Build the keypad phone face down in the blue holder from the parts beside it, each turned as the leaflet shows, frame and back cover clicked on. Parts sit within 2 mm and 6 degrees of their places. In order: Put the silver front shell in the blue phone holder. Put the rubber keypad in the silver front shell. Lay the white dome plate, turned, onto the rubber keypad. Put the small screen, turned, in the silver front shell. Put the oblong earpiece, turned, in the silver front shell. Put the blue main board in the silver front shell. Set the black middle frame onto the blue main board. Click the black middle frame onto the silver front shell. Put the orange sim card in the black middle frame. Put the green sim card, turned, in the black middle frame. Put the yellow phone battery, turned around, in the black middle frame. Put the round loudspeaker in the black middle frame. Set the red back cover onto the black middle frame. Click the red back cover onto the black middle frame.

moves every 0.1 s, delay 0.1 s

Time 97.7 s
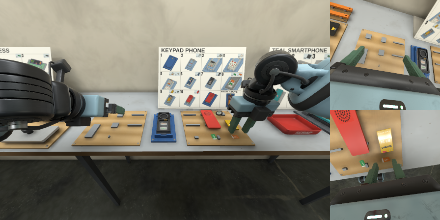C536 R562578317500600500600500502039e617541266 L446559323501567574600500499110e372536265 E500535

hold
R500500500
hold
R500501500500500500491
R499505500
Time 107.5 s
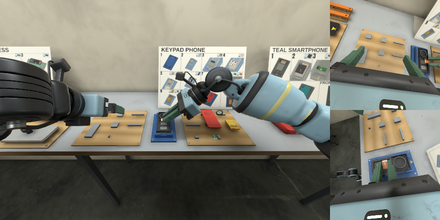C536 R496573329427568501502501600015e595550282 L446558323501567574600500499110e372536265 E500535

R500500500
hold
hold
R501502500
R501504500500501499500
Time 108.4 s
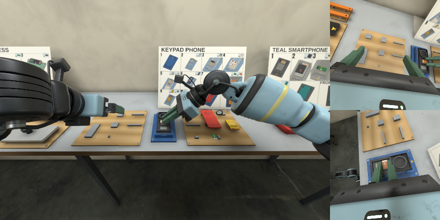C536 R496574329428569501503501600015e596550282 L446558323501567574600500499110e372536265 E500535

R501500499
R501499499500500499500
hold
R499500501
hold
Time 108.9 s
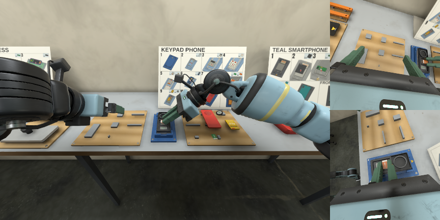C536 R496574329428570502503501600015e596550282 L446558323501567574600500499110e372536265 E500535

R500501500
hold
hold
R500500500500500500508
hold
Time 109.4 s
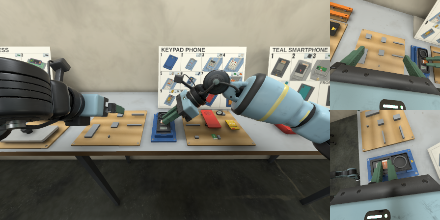C536 R496574329428570501503501600015e596550282 L446558323501567574600500499110e372536265 E500535

hold
hold
hold
R500496500
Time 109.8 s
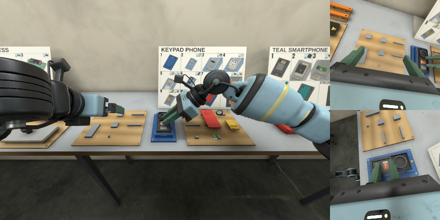C536 R496574329428570501503501600023e596550282 L446558323501567574600500499110e372536265 E500535

R500493500
R499494500
hold
hold
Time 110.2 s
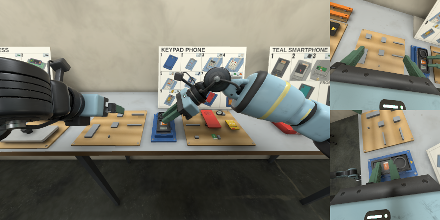C536 R496572329428570501503501600023e595549283 L446558323501567574600500499110e372536265 E500535

hold
R504495499500500499500
R510490497500500497500
R522491494500499491500
R534497491500498485516
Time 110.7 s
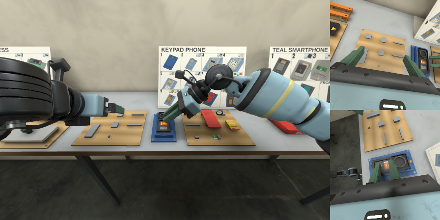C536 R499570328431572501502501600023e597546282 L446558323501567574600500499110e372536265 E500535

R541502490500497480500
R542505490500496476500
R541506489500496475500
R540506489501497475500e501477496
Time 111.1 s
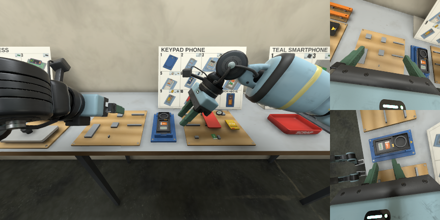C536 R516571324455589499498500600039e600537279 L446558323501567574600500499110e372536265 E500535

R542508489501497475500e502478495
R543509489501496475500
R539509490501497480500
R532509492501498485500
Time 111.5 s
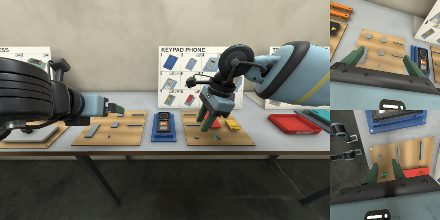C536 R531574319486599498493501600039e602531277 L446558323501567574600500499110e372536265 E500535

R521510495500499491500
R511510498500499496500
R504507499
hold
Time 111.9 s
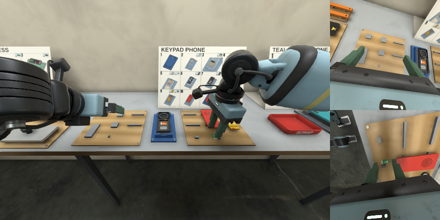C536 R541578317500600499491501600039e605531275 L446558323501567574600500499110e372536265 E500535

hold
R500495500500503500500
R499490501500507500500
R499490501500514500500
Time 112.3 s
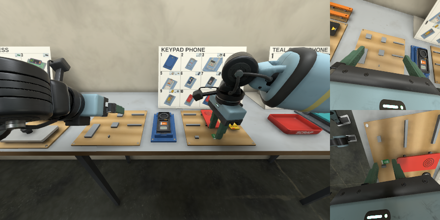C536 R541577316500600499493501600039e605531275 L446558323501567574600500499110e372536265 E500535

R498494502500521500500
R498497502500527500500
R499499502500530500500
R500499502500531500500e498492499
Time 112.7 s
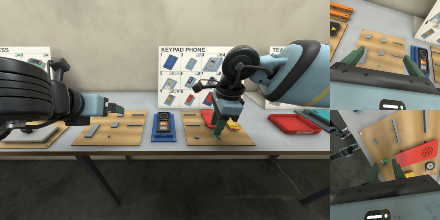C536 R541574317500600499527501596039e604529275 L446558323501567574600500499110e372536265 E500535

R500499503500531500500
R499499502501531500500
R500501502500530500500
R501500502500530500500
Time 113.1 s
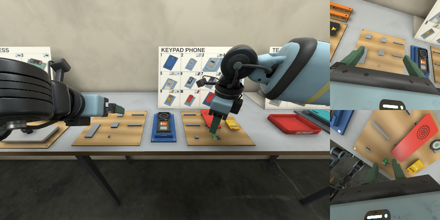C536 R540574318500600500567500574039e603527275 L446559323501567574600500499110e372536265 E500535

R501500502500531500500
R500500501500530500500
R501500501500530500500
R501500501500530500500e500494498
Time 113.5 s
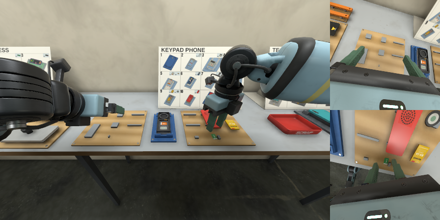C536 R541574319500600499593500537039e603526275 L446559323501567574600500499110e372536265 E500535

R501500500501530500500
R501500500501530500500
R502501500500530500500
R502501500500530500500
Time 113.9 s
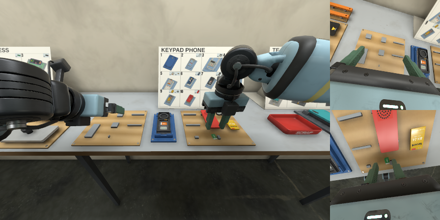C536 R541575319500600500600500493039e603524274 L446559323501567574600500499110e372536265 E500535

R501501499500530500500
R501501498500531500500
R501501498500532501500e501494497
R501501499500531501500
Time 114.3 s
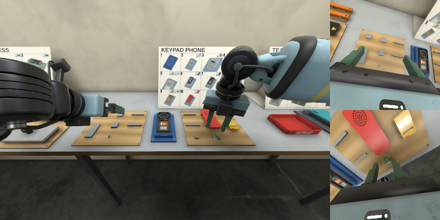C536 R542575319501600499586499449039e604523273 L446559323501567574600500499110e372536265 E500535

R501500499500529500500
R500501498500529500500
R499501497500530500500
R499502497500530500500
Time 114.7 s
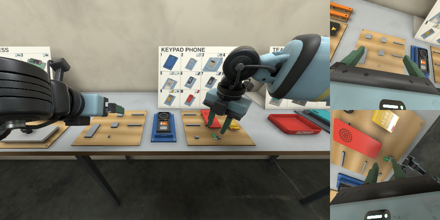C536 R542575318500600500556500417039e604521272 L446558323501567574600500499110e372536265 E500535

R499502498500529500500
R499503498500525500500e500495498
R499503498500520500500
R499505499500513500500
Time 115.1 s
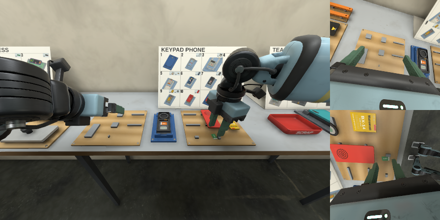C536 R542576317500600500519500402039e604520272 L446558323501567574600500499110e372536265 E500535

R500506500500508500500
R500504500
hold
hold
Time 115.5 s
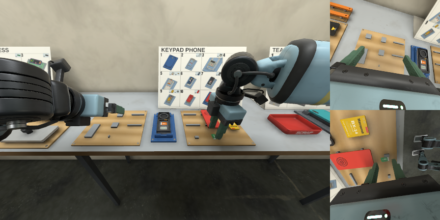C536 R541578317500600500509500400039e604520272 L446559323501567574600500499110e372536265 E500535

R500506500500500500492
R500511500500501501500
R500511500
R500509500
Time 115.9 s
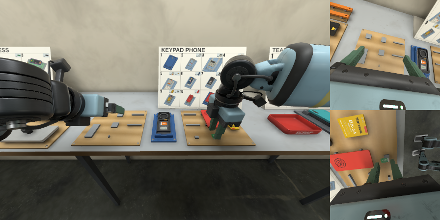C536 R541581317500600500508500400031e604521272 L446559323501567574600500499110e372536265 E500535

R499508500
R500506500500500500496
R500503500500503500500
R500502499499506500500
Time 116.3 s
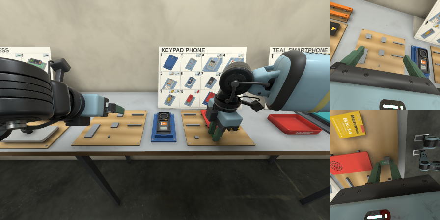C536 R541584317500600500508500400027e604523273 L446559323501567574600500499110e372536265 E500535

R500502496499507500500
R500502491500505500500
R500502489500503500500
R500502488
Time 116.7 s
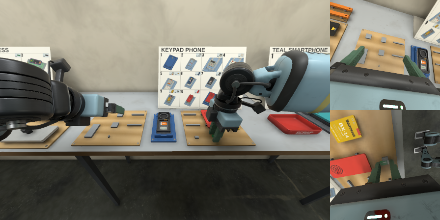C536 R541584315500600500499500400026e605523272 L446559323501567574600500499110e372536265 E500535

R500502488
R500502488
R500502491
R500502491e501495497
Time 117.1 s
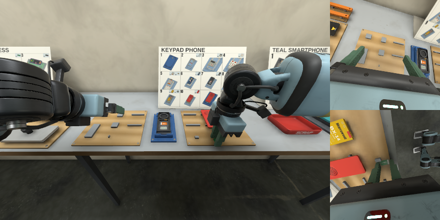C536 R541584311500600500499500400026e607522271 L446559323501567574600500499110e372536265 E500535

R500502494e501497498
R500502497
hold
hold
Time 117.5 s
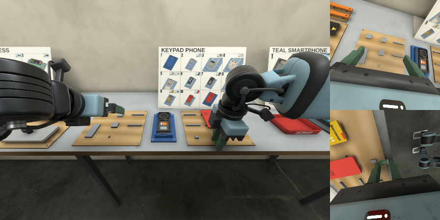C536 R541584308500600499499499400027e607521270 L446559323501567574600500499110e372536265 E500535

R501500500
R501497500
R500493500
R499490500500500500508
R500492500
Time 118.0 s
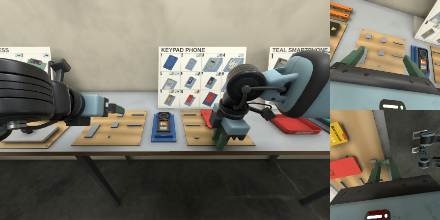C536 R541582308500600499499499400027e607521269 L446559323501567574600500499110e372536265 E500535

R500494500
hold
hold
hold
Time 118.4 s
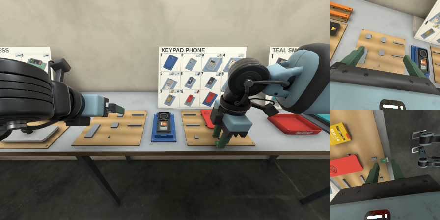C536 R541580308500600499499499400035e607520269 L446559323501567574600500499110e372536265 E500535

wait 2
R500492500 L505495499
R502482501500499500500 L513491498
R507471502500496498500e501497498 L529491496
R514465504500492495540e500496498 L543495494499500500460
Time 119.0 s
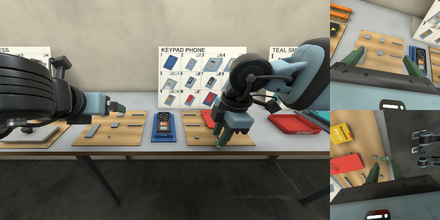C536 R542575308500600499500499400035e608519269 L450556323501567574600500499110e378533270 E500535

R523469507501485492540e500492496 L555499492499500501460
R528478508502479489540 L560501491500500501460
R529486509503475487540 L562502491500500500460e561489529
R527491509505474486540 L562504491500500500460e561489523
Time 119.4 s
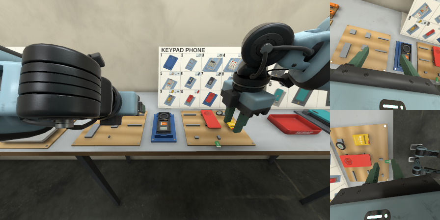C536 R552563311513599503525499403035e608516267 L474556319500568574600501499073e401528283 E500535

R525494508506474486540 L562504491500500500465e563486516
R523496508507474488540 L563505491e563480508
R523496508509474489540 L563506491499501499500e562486504
R523497507510473489533e521509484 L563507491e562496502
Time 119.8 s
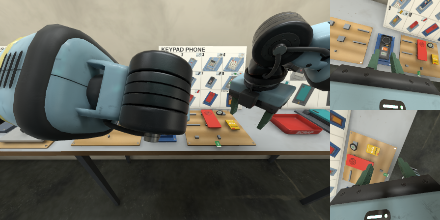C536 R562560315527594520560500420085e613516262 L501557315500568573600501500030e428521288 E500535

R522498507511473490500e525518483 L561509491
R522498507511473491500e528524480 L560511492500500500500
R523497506512474492500e531527474 L548512493
R522499505512477494500e529532473 L525509496
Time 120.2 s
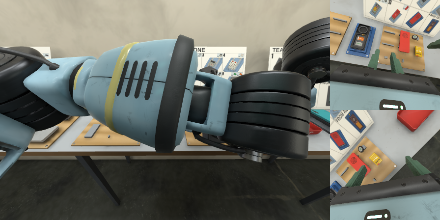C536 R572559318526585545587500450110e625525253 L527562311500569573600501500030e453523286 E500535

R513499504508485497500
R504500502
hold
R500500500
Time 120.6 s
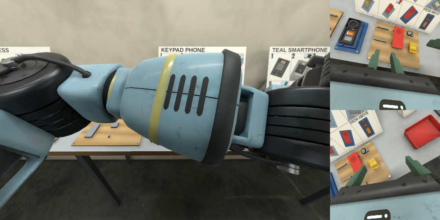C536 R577559319520579557594500467110e630531248 L530563310500568573600500499030e455523285 E500535

hold
Le499493498
Le499485495
Le499483494
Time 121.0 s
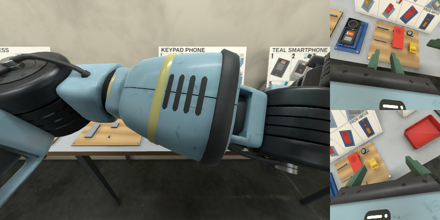C536 R577559319520579557594500466110e630531248 L530563311500569573600500499030e454521284 E500535

L502497499e502486494
L506492499e505487493
L507491499e505488493
Le503493496
